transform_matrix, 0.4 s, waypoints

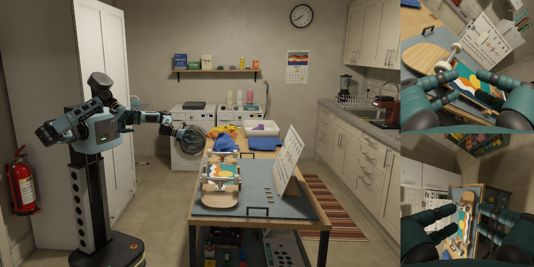R 540 -228 392, 79 0 -61, -57 -36 -74, 30, tips 19 -23 109, 19 23 109, -19 23 109, -19 -23 109. L 582 287 207, 91 30 -29, 41 -64 65, 24, tips 19 20 109, 19 -20 109, -19 -20 109, -19 20 109. Base. Camera 1450 -1281 738, -46 85 -26, 88 47 -1
right matrix: 0.223 -0.568 0.792 0.540 -0.931 -0.364 0.001 -0.228 0.288 -0.738 -0.610 0.392; gripper: 0.030; thumb: 0.019 -0.023 0.109; index: 0.019 0.023 0.109; middle: -0.019 0.023 0.109; ring: -0.019 -0.023 0.109
left matrix: -0.012 0.413 0.910 0.582 0.708 -0.640 0.299 0.287 0.706 0.648 -0.285 0.207; gripper: 0.024; thumb: 0.019 0.020 0.109; index: 0.019 -0.020 0.109; middle: -0.019 -0.020 0.109; ring: -0.019 0.020 0.109
base: 0.000 0.000 0.000

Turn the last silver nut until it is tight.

right matrix: 0.223 -0.568 0.792 0.540 -0.932 -0.364 0.002 -0.228 0.287 -0.738 -0.610 0.392; thumb: 0.019 -0.023 0.108; middle: -0.019 0.023 0.110
left matrix: 0.153 0.510 0.846 0.557 0.878 -0.464 0.120 0.250 0.454 0.724 -0.519 0.322; thumb: 0.019 0.020 0.110
